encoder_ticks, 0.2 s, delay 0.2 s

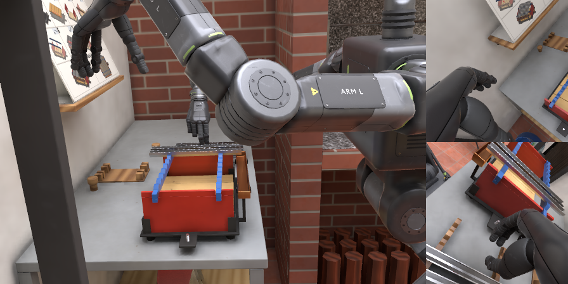R joints 49 56 -30 65 95 -101 -89, 452 -440 927, -1 -5 -100, 1 100 -5, 23, tips 15 27 125, 23 66 126, 7 66 125, -10 41 65, -22 38 59. L joints 94 25 -39 69 72 -103 16, 561 155 1268, -11 -16 -98, -90 43 3, 96, tips 15 12 123, 21 -106 124, 4 -106 125, -13 -107 122, -28 -104 102. Torso joints 325. Base. Camera 351 899 1364, 5 -95 -31, -100 -4 -5
2600,2682,1709,2788,3124,899,1039,23,15,27,125,23,66,126,7,66,125,-10,41,65,-22,38,59,3117,2333,1607,2838,2862,882,2230,96,15,12,123,21,-106,124,4,-106,125,-13,-107,122,-28,-104,102,325,0,0,2048

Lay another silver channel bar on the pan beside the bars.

2584,2659,1697,2661,3089,928,910,23,15,27,124,23,66,126,7,66,125,-10,40,66,-21,40,59,3117,2334,1607,2839,2862,881,2229,96,15,12,123,21,-106,124,4,-106,125,-13,-107,122,-28,-104,102,325,0,0,2048
